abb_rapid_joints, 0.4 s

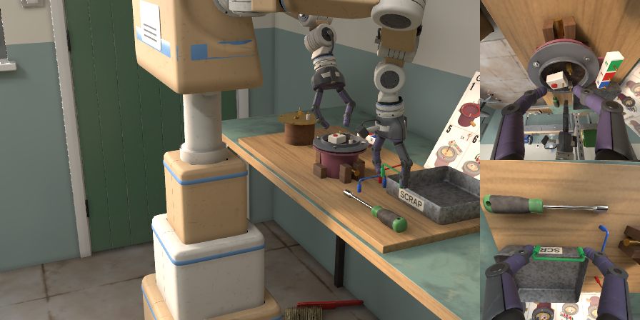R joints 91 52 -123 111 -56 -15 55, 343 -352 96, 10 0 -100, 1 100 0, 79, tips 0 -50 146, 0 46 146. L joints 81 -2 -101 81 -48 0 -13, 341 -105 157, -5 -50 -86, 100 -8 -1, 42, tips 0 29 146, 0 -29 147. Torso joints 624. Base. Camera -451 -1400 591, 35 87 -34, 93 -37 -1
T_ROB_R: MoveAbsJ [91.3,52.0,-123.1,110.6,-55.9,-15.0,55.4], vmax, fine, tool0;
T_ROB_R: g_MoveTo 79.5;
T_ROB_R: Set_thumb [0.0,-50.5,146.1];
T_ROB_R: Set_index [0.0,45.6,146.4];
T_ROB_L: MoveAbsJ [81.5,-2.3,-101.4,81.0,-48.2,-0.1,-13.0], vmax, fine, tool0;
T_ROB_L: g_MoveTo 41.7;
T_ROB_L: Set_thumb [0.0,29.5,146.0];
T_ROB_L: Set_index [0.0,-28.8,146.8];
Set_torso [624.0];
Set_base [0.0,0.0,0.0];

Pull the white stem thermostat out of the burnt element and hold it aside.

T_ROB_R: MoveAbsJ [82.1,49.0,-123.8,102.5,-47.6,-18.1,49.8], vmax, fine, tool0;
T_ROB_R: g_MoveTo 64.3;
T_ROB_R: Set_thumb [0.0,-42.2,146.1];
T_ROB_R: Set_index [0.0,33.6,145.5];
T_ROB_L: MoveAbsJ [80.9,-7.4,-100.9,79.6,-50.5,-5.1,-6.2], vmax, fine, tool0;
T_ROB_L: g_MoveTo 41.3;
T_ROB_L: Set_thumb [0.0,29.2,146.1];
T_ROB_L: Set_index [0.0,-28.8,147.1];
Set_base [0.0,-0.1,0.0];
